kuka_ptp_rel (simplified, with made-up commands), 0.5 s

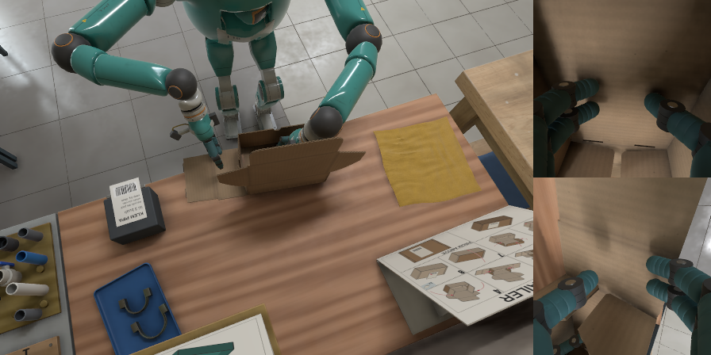R joints 104 75 -61 113 -106 73 55, 594 -175 821, 44 17 -88, -88 -13 -46, 42, tips 0 -30 146, 12 29 146, -12 30 147. L joints 114 36 -59 56 -85 89 42, 640 11 802, -8 -33 -94, 100 -5 -6, 40, tips 0 29 145, 12 -28 146, -12 -28 147. Torso joints 300. Base. Camera 990 -130 1646, -35 9 -93, 22 98 1

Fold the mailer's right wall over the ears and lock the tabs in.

R: PTP_REL {A1 -5.79, A2 15.74, A3 -1.59, A4 14.78, A5 -3.67, A6 -10.32, A7 -15.02}
R: GRIP(42.0)
R: SET_middle({middle_x 0.0, middle_y -1.3, middle_z 0.0})
L: PTP_REL {A1 -0.16, A2 -0.11, A3 -0.05, A4 -0.17, A5 -0.03, A6 -0.11, A7 -0.14}
L: GRIP(46.5)
SET_torso({t1 1.4})
